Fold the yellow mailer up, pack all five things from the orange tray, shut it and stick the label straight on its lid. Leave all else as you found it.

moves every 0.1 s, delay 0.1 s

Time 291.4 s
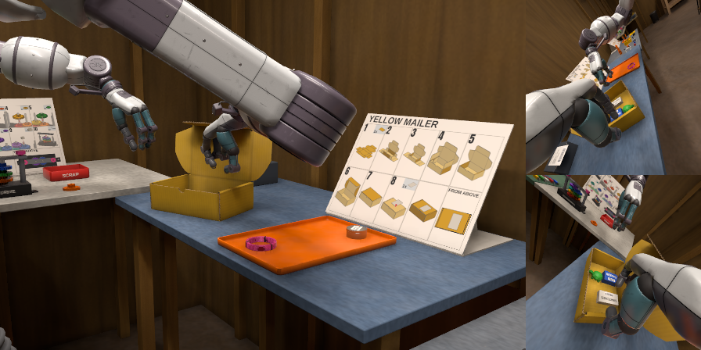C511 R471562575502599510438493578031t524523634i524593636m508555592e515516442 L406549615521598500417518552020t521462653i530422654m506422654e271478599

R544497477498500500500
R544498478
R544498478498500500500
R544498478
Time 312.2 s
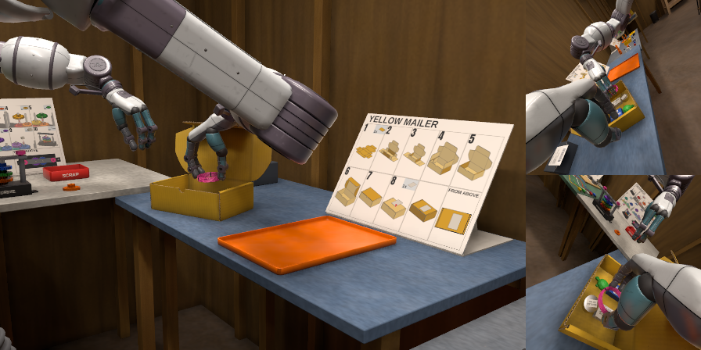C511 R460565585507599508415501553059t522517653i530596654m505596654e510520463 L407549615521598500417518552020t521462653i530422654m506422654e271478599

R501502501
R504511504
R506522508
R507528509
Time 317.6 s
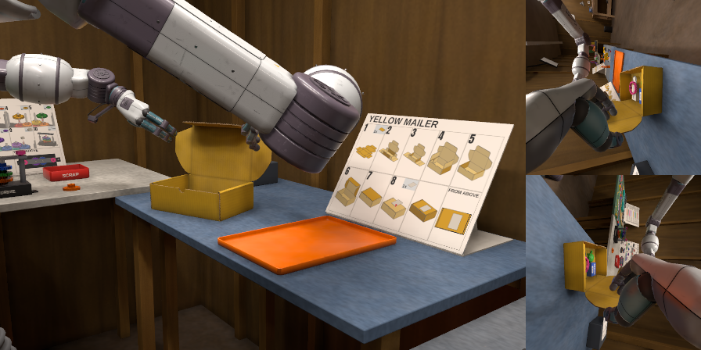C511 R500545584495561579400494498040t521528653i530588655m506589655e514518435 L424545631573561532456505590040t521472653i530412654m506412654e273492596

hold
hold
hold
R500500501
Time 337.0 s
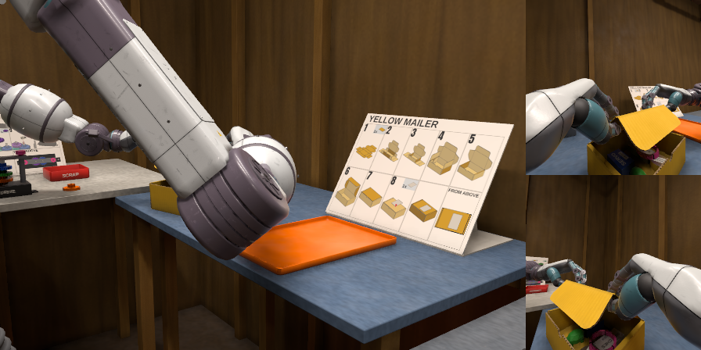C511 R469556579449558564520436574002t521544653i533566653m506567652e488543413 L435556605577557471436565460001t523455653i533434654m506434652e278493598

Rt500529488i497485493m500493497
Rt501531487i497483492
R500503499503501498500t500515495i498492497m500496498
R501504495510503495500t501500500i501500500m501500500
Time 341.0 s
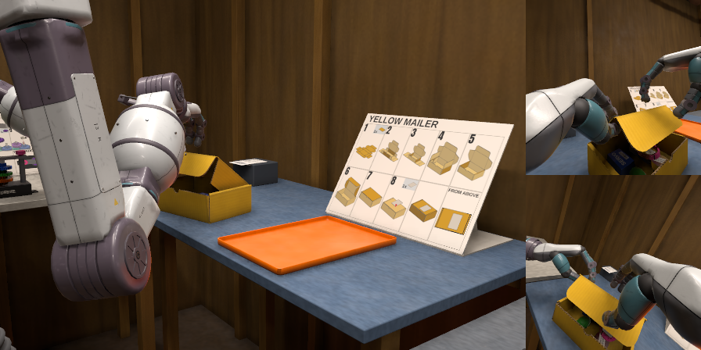C511 R446547576498589546535458583056t522520653i530596654m506596654e437570432 L435556605577557470436566460001t520454652i530434653m506433652e279493598

hold
Le503493504
Li504517493m501507497e506487507
Le508484509
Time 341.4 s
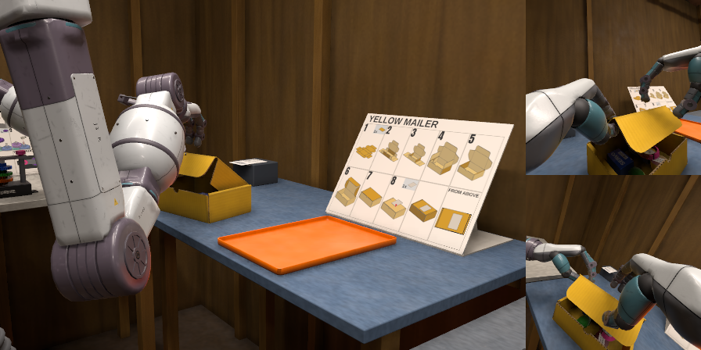C511 R446547576498589546535458583056t522520653i530596654m506596654e437570432 L435556605577557470436566460001t518454652i525434653m506432652e279492599

Lt504468486i503518492e509483509
Li500520491m500507497e509483509
L501500499e510483509
Le511483509
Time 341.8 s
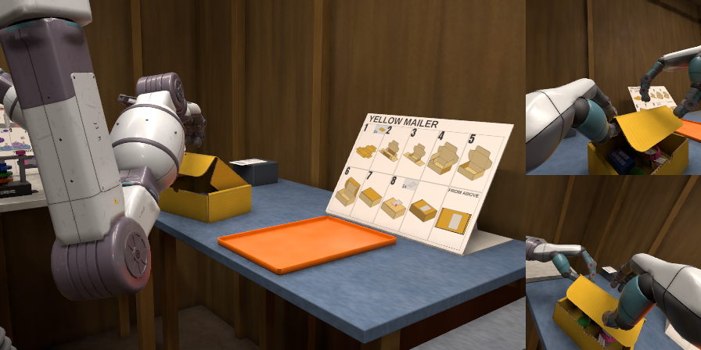C511 R446547576498589546535458583056t522520653i530596654m506596654e437569432 L435557605577557471436566460001t519454652i527433653m507432652e283484603

Le511483509
Lt505468486i503518492
hold
hold
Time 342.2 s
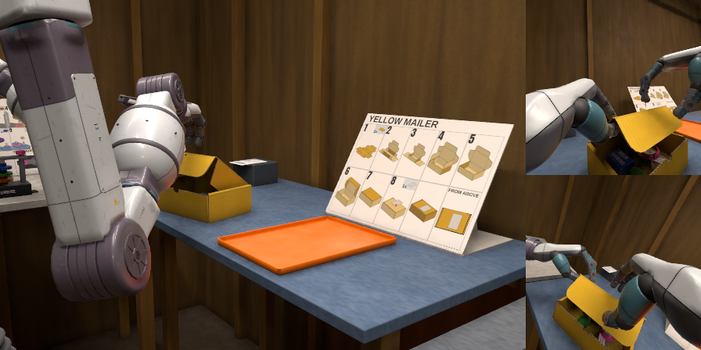C511 R446547576498589546535458584056t522520653i530596654m506596654e437570432 L435557605577557471436566460001t519454652i527433653m506432652e286479605

Li501520491
hold
hold
R501508504500502500500 Li504518493
R501516508500505500500e494501500
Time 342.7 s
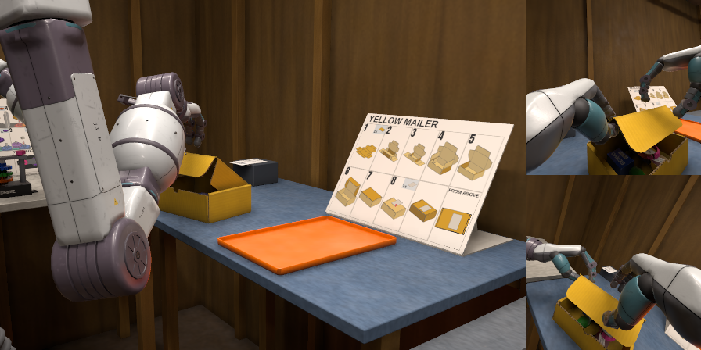C511 R446547576498589546535458583056t522520653i530596654m506596654e437570432 L435556605577557471436566460001t518454652i525433653m506432652e286479605

R504517511e509498500
R508510512e517496504 Li500520491
R510506511e512497506
R507504508t500499500i500501500m500501500e506499505
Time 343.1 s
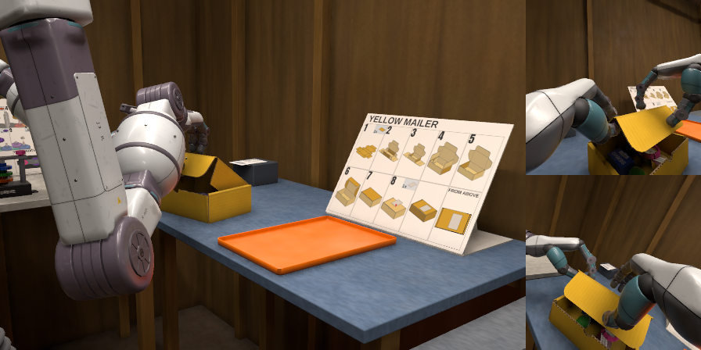C511 R448553581500589546539458582056t522520653i530596654m506596654e440569433 L435557605577557471436566460001t519454652i526433654m506432652e286479605

R503505505497501499500t499499500e504500509 L498504499503501500500
R500506504493501497500e503500515 L497508497506502498500
R498506504490501496500t499499500i500501500m500501500e502499519 L497507497506501498500
R498507503490501496500t499500500i500499500m500499500
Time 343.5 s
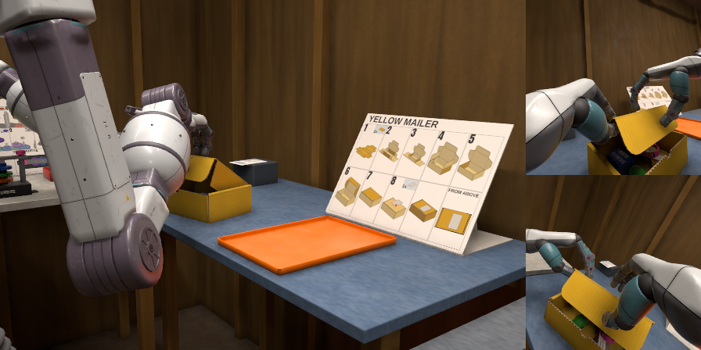C511 R449555583503592540539462584059t522518653i530597654m506597654e441569439 L435558604578557473437569465001t518454652i525433653m506432652e286481605

R498509500493500497500t500503500m500499500 L498506499503501499500
R497511497497498498500t500507500i500496500m500498500 L497509497506501498500
R497512496 L497510496508501498500
R497510496500498499500t500506500i500497500m500498500 L497510496508501498500
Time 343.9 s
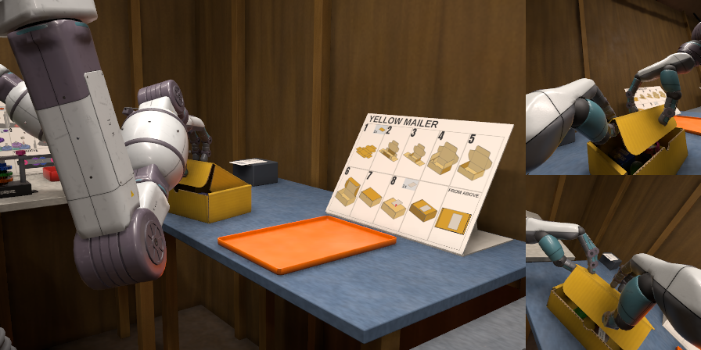C511 R449559582506595532537468587056t522520653i530596654m506596654e442569440 L434560603579556475439573469001t518454652i525433653m506432652e286483605

R498508498500498500500t500505500i500497500m500498500 L497509497507501498500
R499506499499498501500t500505500i500497500m500498500 L498508498505501499500
Ri500497500m500497500 L499506499503501500500
R500502500t500505499i500497500m500497500
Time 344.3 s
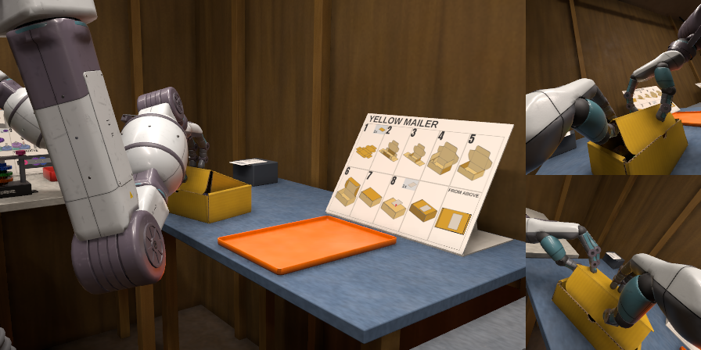C511 R448562581505595531534469589048t522525653i530592654m506594654e443568437 L433563602582554480442579478001t518454652i525433653m506432652e286486603

Ri500496500m500497500
Rt500505499
Rm500498500
Ri500496499m500498500
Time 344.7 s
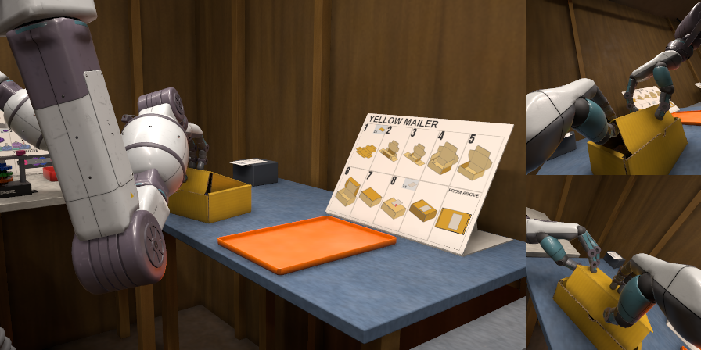C511 R447562581505595531534469589044t522527653i530591655m506591654e442568437 L433563602582554480443579478001t518454652i525433653m506432652e287486603

Rt499503500
Lt505469487
Rt499501500i500498500 Lt502485495i502509497m500504499
R500502500i500499500m500499500 L500500501t500500499i500499500m500500501
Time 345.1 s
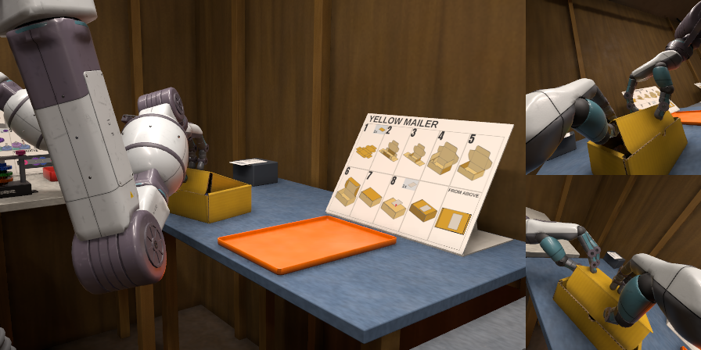C511 R447562581505595532535469589043t522527653i530590654m506591654e442568437 L433563602582554480443579478001t518454652i525433653m506432652e287486603

Rt499500500 Lt500501500m500499500
R500503500 L501499501i499499500
Lt500499500i499499500m500498500
L501498501t500499499i500498500m500498500
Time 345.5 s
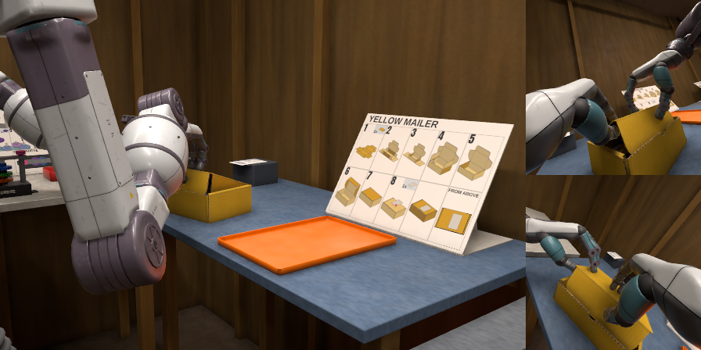C511 R447563581505595532534469588043t522527653i530590654m506590654e442568437 L433563602581555480442578478006t518458653i525432654m506431653e286486604

Ri499500500 Lt501503499i500493500m500494500
Ri499500500m500501500 L501498501t502503499i501493500m500493501
Rt499500500i500500501 L496498501t503500500i502495501m500495501
Ri501500500 L489497503t504501500i503494501m500494501
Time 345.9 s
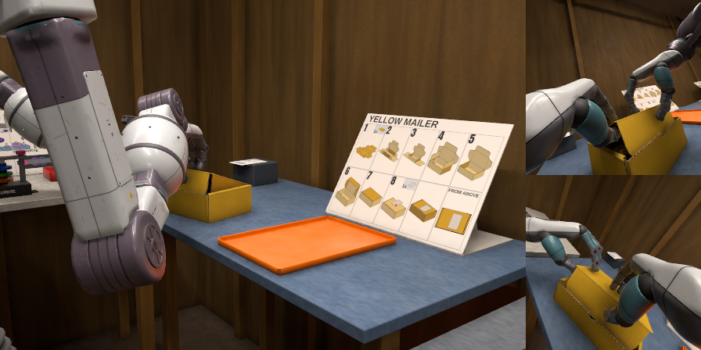C511 R447563581505595532534469588044t522527653i529590654m506591654e442568437 L433563602581555480441578479018t518464653i525426654m506425653e286485604

L485497504t504504500i503492501m500492501
Rm500499500 L484497504t503501500i502496501m500497501e490492499
L478495505t502501499i502497500m500497500e485488498
L467492509t500503500i501496500m499496500e476484494
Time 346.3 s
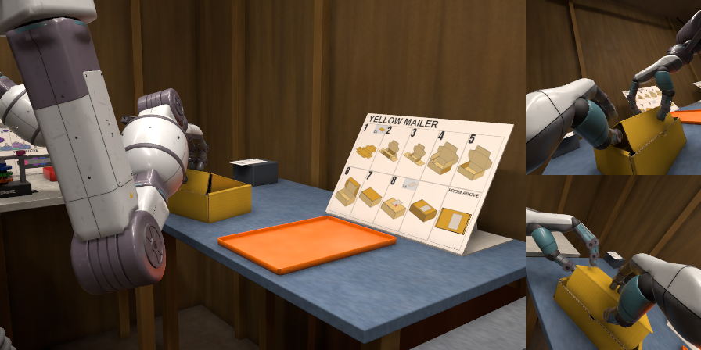C511 R447563581505595532534469589044t522526653i530591655m506591654e442569437 L428561604581555480442578479028t522467653i528419655m506418654e282483603

Rt500500499 L470492508t499503500e478486494
L484496504
hold
hold
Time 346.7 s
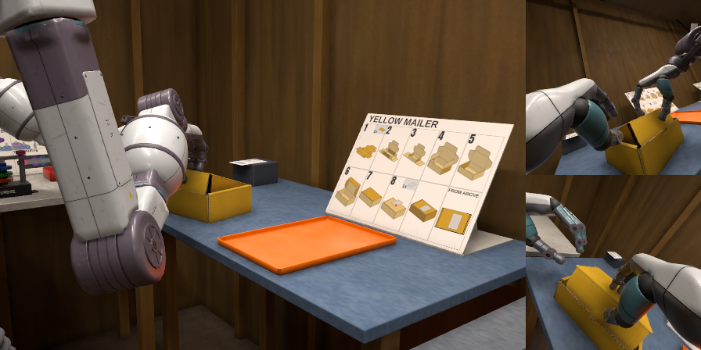C511 R447563581505595531534469589045t522526653i530590654m506591654e442569437 L416559606581555480442578478034t522469653i530415655m505415654e274478601

Rt500501501
hold
Rt499501500 L499496501
R500501499499501503500t500500499 L496479506500499500500
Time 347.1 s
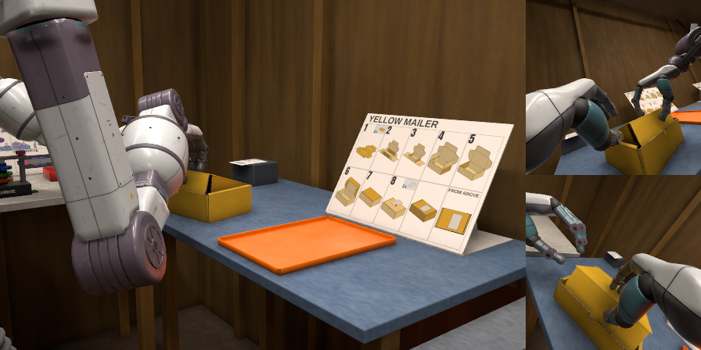C511 R447563581505595531534469589045t522525653i530590654m506591654e442569437 L417558607581555480441578479034t522469653i530415655m505414654e274478601

R500500498497501506500 L495465514500498501500
R499500497496501507500 L503470528501495502500e492483499
R498501497495501506500t500499500i500501500m500501500 L514485538501492503500e506494504
R496502497490500502500t500498500i500502500 L521495543501491503500e514501507
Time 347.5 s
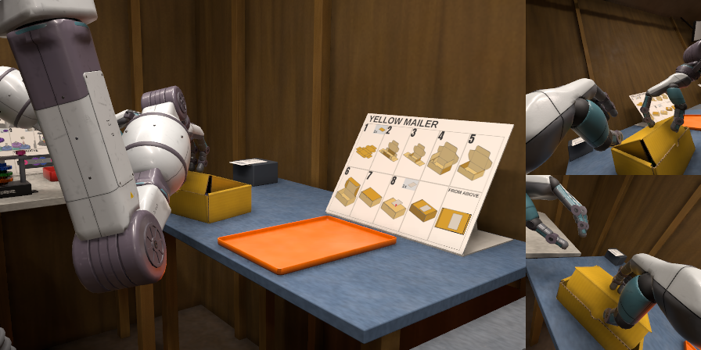C511 R447563580499596528538474589045t522525652i530590654m506592655e442569439 L416548613581557484441577477034t522469653i530415655m505414654e270472600

R493501498484499499500t500496500i500504500m500503500e511496530 L522498545502490503500e516504507
R492502498482499500500t500493500i500508500m500506499e522492535 L522497545502490503500e517505507
R494504498482499501500t500493501m500508500e527489533 L521497545502490503500e518506507
R496506497483499501500m500507500e519491530 L522498544502490503500e519508506
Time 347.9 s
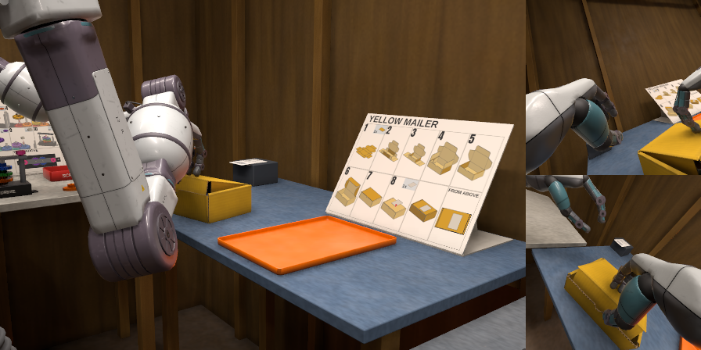C511 R444564578497600506537495593056t522520652i530596654m506597654e450566452 L427546635579561496441575469034t522469653i530415655m505414654e279473604

R497505498486500501500i500502500m500502500e508493526 L523496545502490503500e520508506
R497508499491500501500t500499500m500499500 L522498544502490503500e521510506
R498508499 L522498544502489503500e522511505
R499508499i499500500 L522498544502489504500e524511505
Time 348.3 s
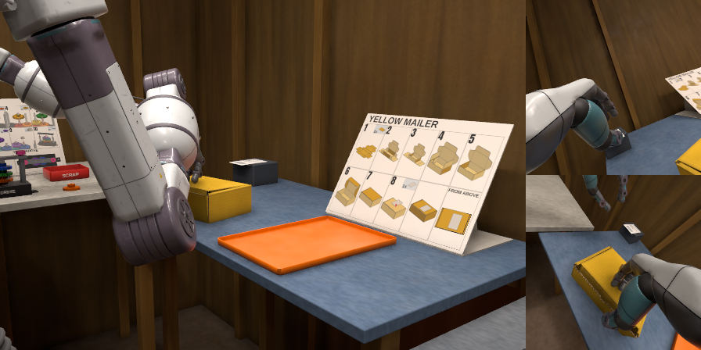C511 R443567576496599490537511592064t522517653i530600654m506601654e452564458 L435545652577564507442573464034t522469653i530415655m505414654e286475606

R499507499m500499500 L522496544502490504500e526510505
L522498544502490503500e529511505
R500503499 L521499541502490503500e528510504
L513501525
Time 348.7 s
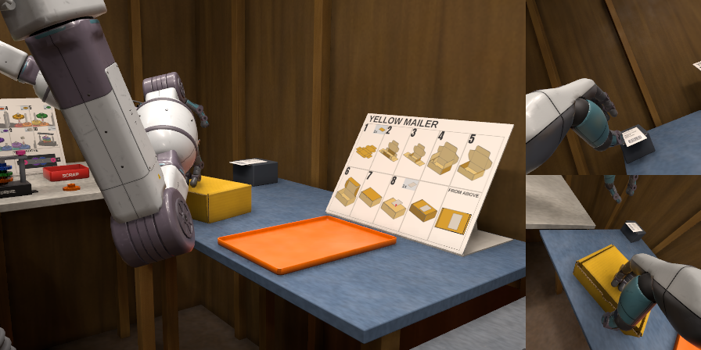C511 R442569576496599490537511592063t522517653i529601654m506600654e451564457 L444544671572567518444571457034t522469653i530415655m505414654e298479609

L504501509
Ri500499500 L499500502
Ri501499501 L499500501501499500500
hold
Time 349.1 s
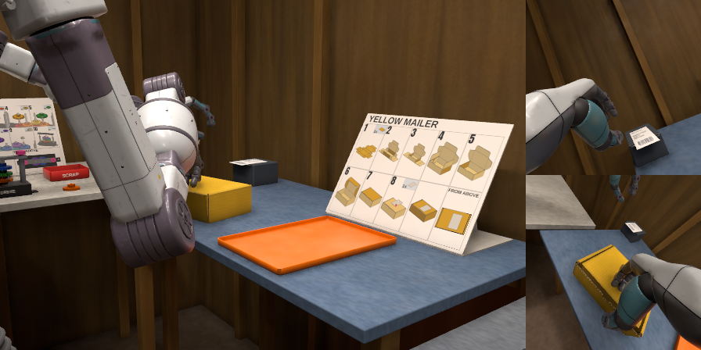C511 R442569576496599490537510592063t522517653i529600654m506600654e451564457 L447544678569569522445570455034t522469653i530415655m505414654e302480609

hold
hold
Ri500498500
L500500501
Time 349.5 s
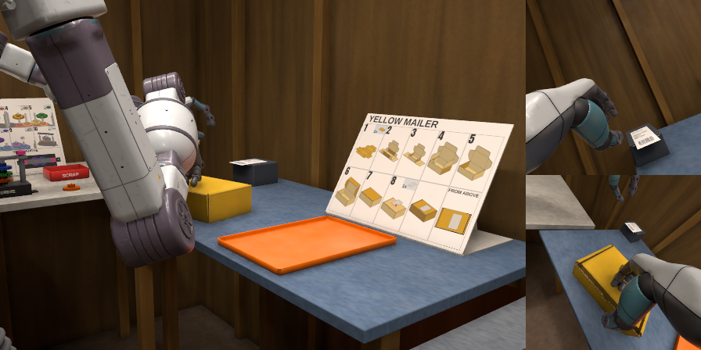C511 R442569576496599490537510592063t522517653i530600655m506600654e451564456 L447544678569568523445571455034t522469653i530415655m505414654e302481609

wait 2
R500500500 L502503499501500499500
R500484500 L509517494502500497500
R501468500499499501500t500502500i500498499m500498500 L516534487504500495500
R509470503501493502500t500505500i500495499m500495500 L520543484505501494500e526531494
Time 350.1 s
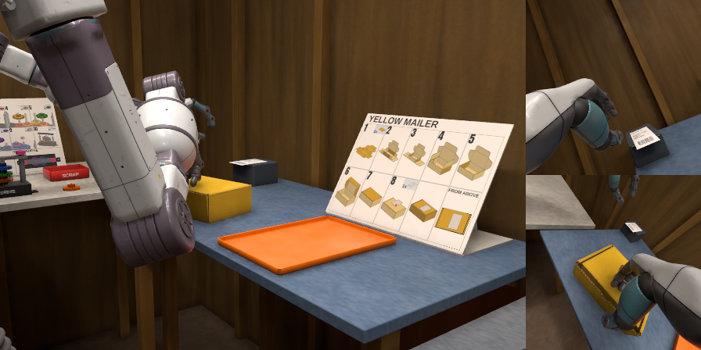C511 R442564575496599490537511592062t522517653i530599655m506600654e452563460 L450548676571566525447573457034t522469653i530415655m505414654e306486608

R517483505503486503500i500494500 L521544484506501493500e531532493
R522490505504483505500t500505500m500495500 L524541487506500493500e536533491
R522492505505483505500t500504500i500496500m500495500 L527537492505500494500e542532489
R522491505505483505500i500495500m500495500 L532526505503500496500e549523491
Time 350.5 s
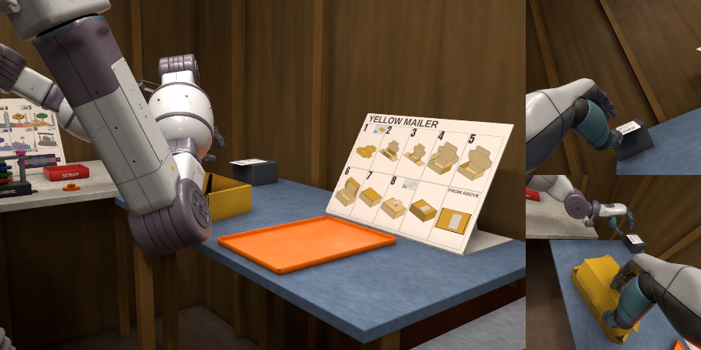C511 R449557578493600493517508598051t522522653i530593655m506594654e461560460 L460566671577556529454581464034t522469653i530415655m505414654e321500605

R522491505505483505500t500503500i500495500m500495500 L534516516e553514492
R522492506505483506500t500504500i500495500m500495500 L526508515e540507494
R522492506505483506500i500495500m500495500 L514502509
R521492506505483505500t499499500i500495500m500495500 L503500504
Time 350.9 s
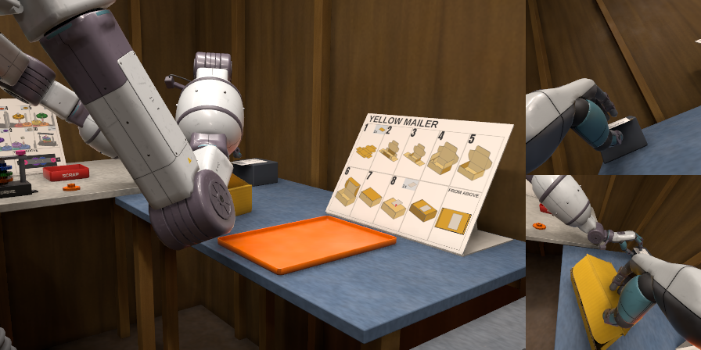C511 R458552580487599498491501600042t522525653i530587655m506587654e471555459 L472572675579554529456583466034t522469653i530415655m505414654e338503602

R521492506505483505500i500495500m500495500
R522492506505483505500i500495500m500495500 L499500501
R524494506505483505500i500495500m500495500
R524496507505483505500i500495500m500495500
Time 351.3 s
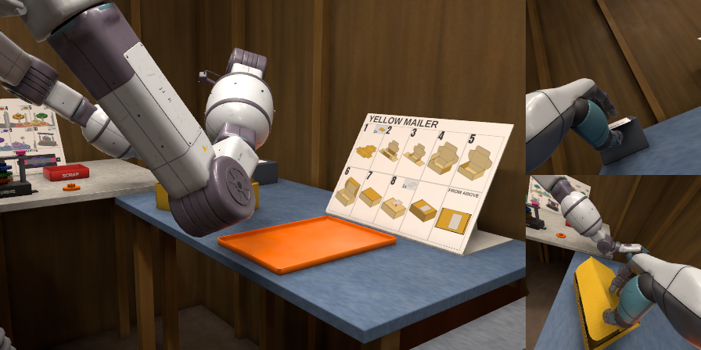C511 R466549583481598501466493594037t522524653i530581655m506581654e479550462 L472571676579554530456583465034t522469653i530415655m505414654e338504602

R524498507505483505500i500495500m500495500
R524499507505483505500i500495500m500495500
R524501507505483505500i500495500m500495500
R524501507505483505500i500494500m500495500
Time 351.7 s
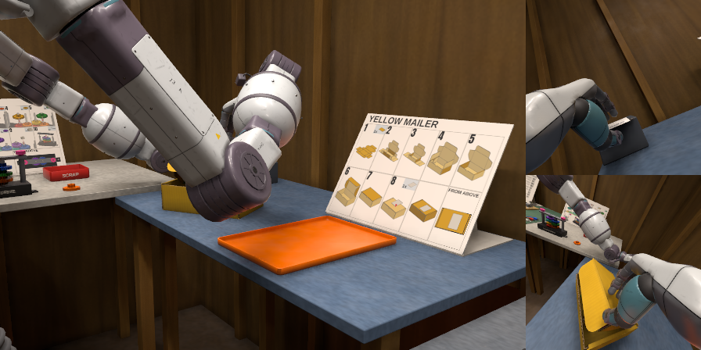C511 R476548586473596502444483581031t522524653i530575655m506575654e484544468 L472572676579554530456583465034t522469653i530415655m505414654e338504602

R522501506504484504500i500494500m500495500
R514500504502490502500i500494500m500495500
Ri500494500m500495500
R499500500500500500500m500495500
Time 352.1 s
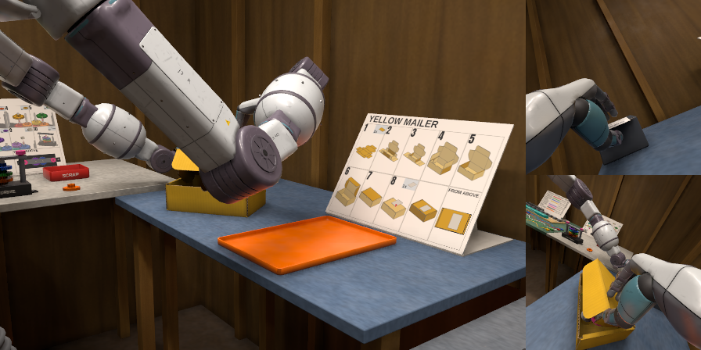C511 R483548588468595502432476569025t522524653i530569655m506570654e487540473 L472572676579554530456583465034t522469653i530415655m505414654e338504602

Rt500511499i500495498m500498499
Rt502526495i499487494m500494497
Rt503538490i499480490m501491495
R504495505t503528492i499486494m501494497
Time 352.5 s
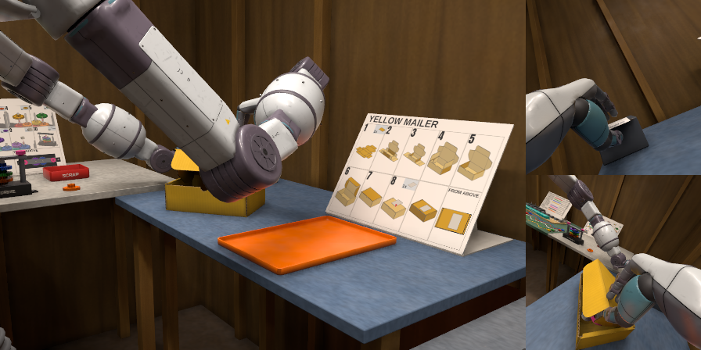C511 R483547588468595502432476569011t522532653i530561653m506565653e487540473 L472571676579554530456583465034t522469653i530415655m505414654e338504602

R509483513t501510498i500502500m500504500
R509478509503502502500t500498502i501515502m499516503
R502485492508507504500t500491503i501526504m499521504
R497494477511510506500t500486503i501517502m500518503e484529463
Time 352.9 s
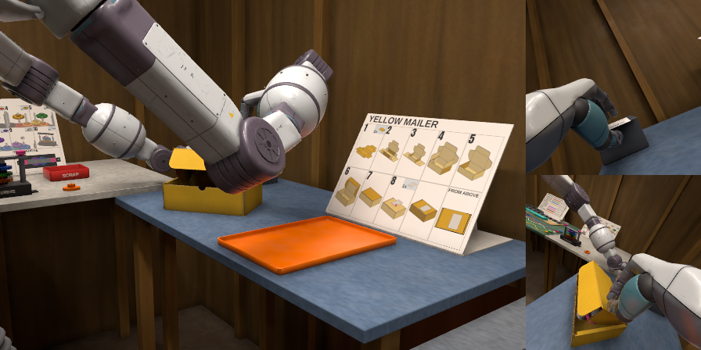C511 R486541591467594504433474569000t522546650i529562652m506565652e489537477 L472571676579554530456583465034t522469653i530415655m505414654e338503602

R495494471513511507500t500487501i501515501m500513501
R495493472513512508500
R494495474513512508500t500497500
R491498476513511508500
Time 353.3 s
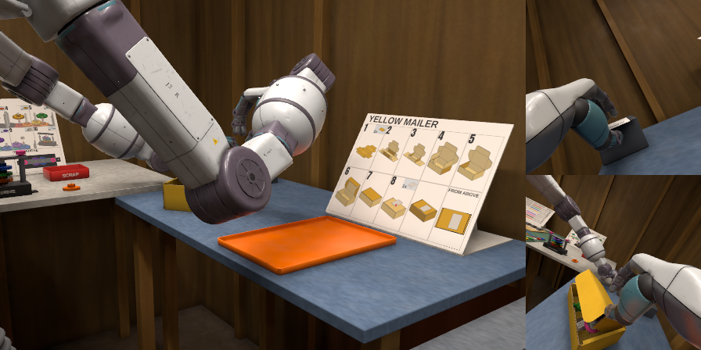C511 R484538581460587529450453573034t521531653i530584655m506585654e478552456 L472571676579554530456583465034t522469653i530415655m505414654e338504602

R488500477512511508500
R484502479512511508500
R480504482513511507500
R477507485513511507500
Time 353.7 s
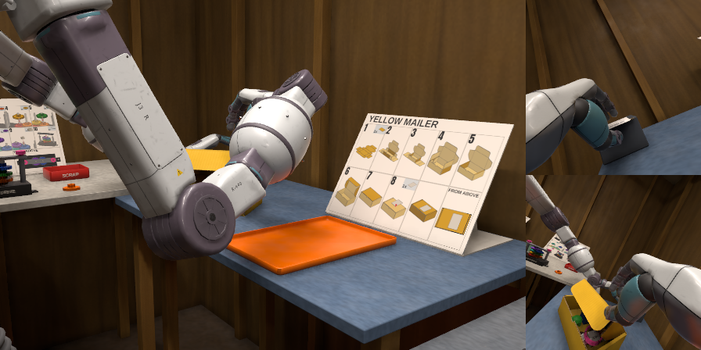C511 R478537573458575550468435569035t521530653i530585655m506586654e459563441 L472572676579554530456583465034t522469653i530415655m505414654e338504602

R477509488513511507500
R477510490513511508500e445515471
R476511491513511508500e452509466
R477512492513511507500e453506468
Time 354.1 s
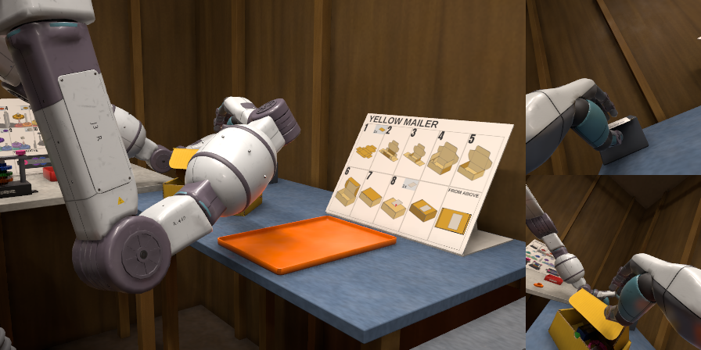C511 R469539569461559570486421559035t521530653i530585655m506586654e436570429 L472572676579554530456583465034t522469653i530415655m505414654e338504602

R480515494513511507500e450504474
R484521498513511508500e450503483
R489525502513512508500e451502493
R493526505510510506500e463501498 L500501501
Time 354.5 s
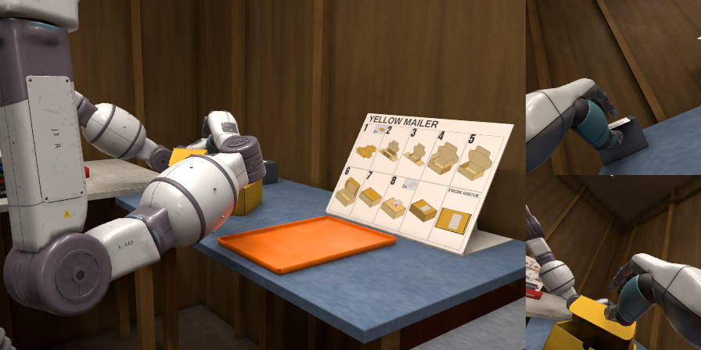C511 R461546567468540586505410544035t521531653i530585655m506586654e416571421 L472571676579554530456583465034t522469653i530415655m505414654e338504602

R496525506506506503500e482500499
R498519505503503501500e495499499
R499510502
hold
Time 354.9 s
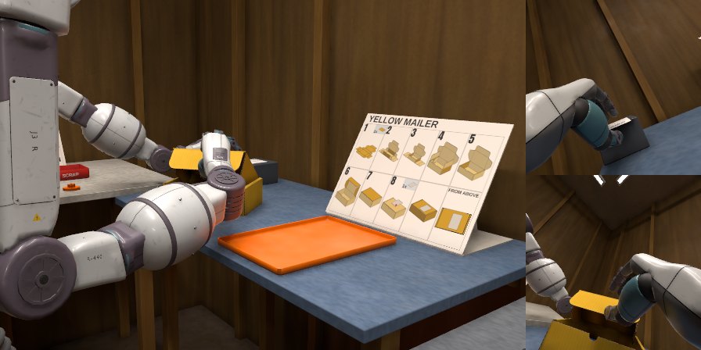C511 R460554570474532591512407535035t521530653i530585655m506586654e411571421 L472572676579554530456583465034t522469653i530415655m505414654e339503602

hold
hold
R495505512501500500500e504501506
R490510523502500500500e501502516
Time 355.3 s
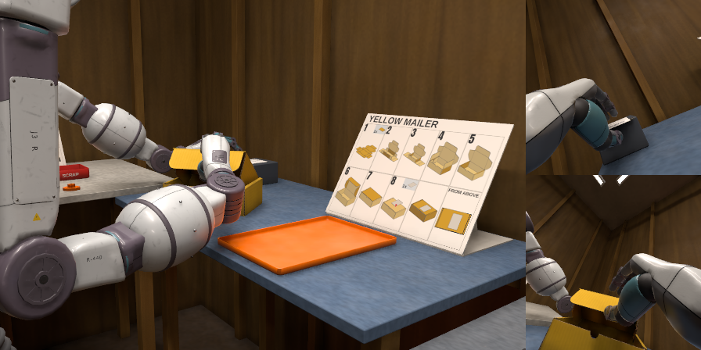C511 R460554570474532591512407535035t521531653i530585655m506586654e412571422 L472572676579554530456583465034t522469653i530415655m505414654e339504602

R488513528502500499500
R488510527502500499500
R493503518
R499494508499500500500
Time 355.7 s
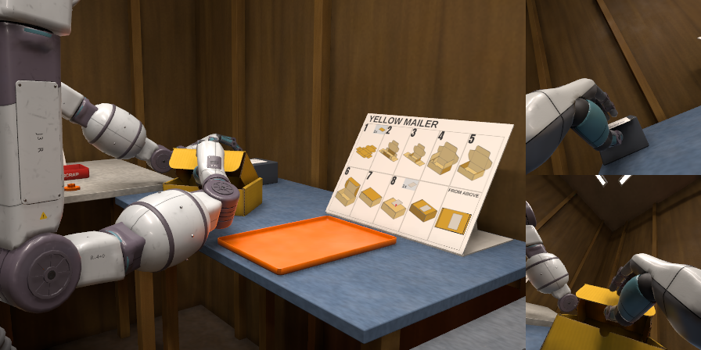C511 R455559582474529592511406532035t521530653i530585655m506586654e409572431 L472572676579554530456583465034t522469653i530415655m505414654e338504602

R503487507
R504483511498500500500
R504480512493500502500
R503480510487500504500
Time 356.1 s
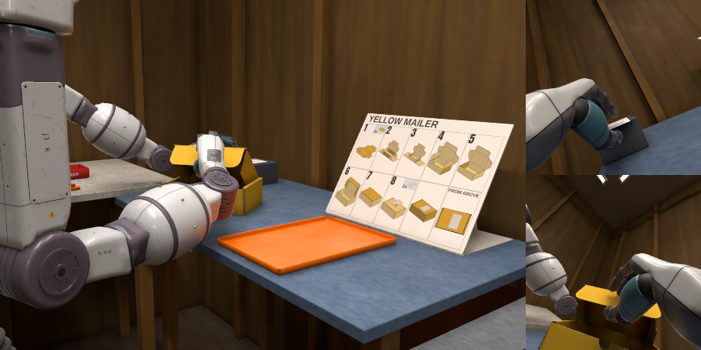C511 R456553586474531591512407535035t521530653i530585655m506586654e417572431 L472571676579554530456583465034t522469653i530415655m505414654e339504602

R502485503485500505500
R500489498486500505500e549492480
R499491496486500505500e525496492
R498492497485500505500e505500504
